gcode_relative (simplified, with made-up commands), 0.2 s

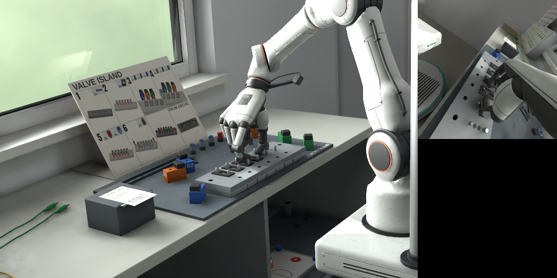R 504 -43 35, -5 2 -100, 1 100 2, 17, tips 24 39 154, 25 92 155, 9 63 92, -14 60 82, -31 58 75. Base. Camera -564 1422 656, 61 -74 -29, -78 -62 -8

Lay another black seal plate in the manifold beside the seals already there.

G91 G1 X0.2 Y-0.5 Z4.0 A0.0 B0.0 C0.0 S19.2
M100 (index) -0.3 1.3 0.3
